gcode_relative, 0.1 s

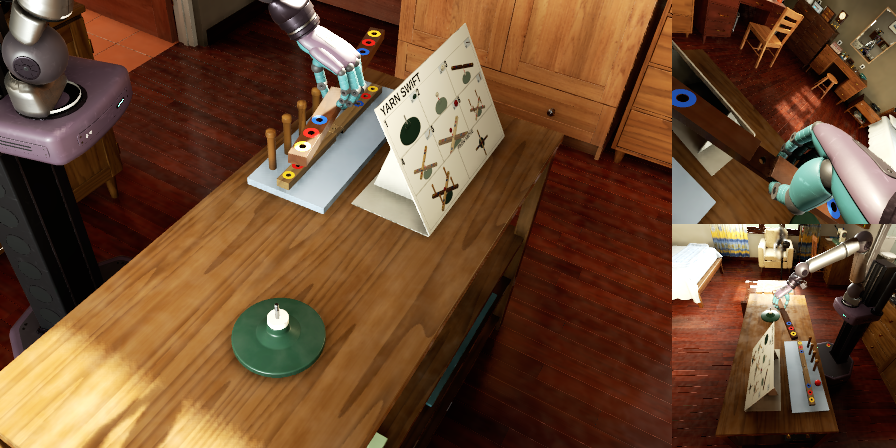R 642 69 320, 0 1 -100, 100 2 0, 26, tips 15 26 124, 21 67 125, 4 67 126, -12 66 122, -27 63 109. Camera 929 -912 979, -20 69 -69, 96 29 2

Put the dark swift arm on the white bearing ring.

G91 G1 X1.4 Y-26.9 Z0.0 A0.1 B-0.1 C1.5 S10.5
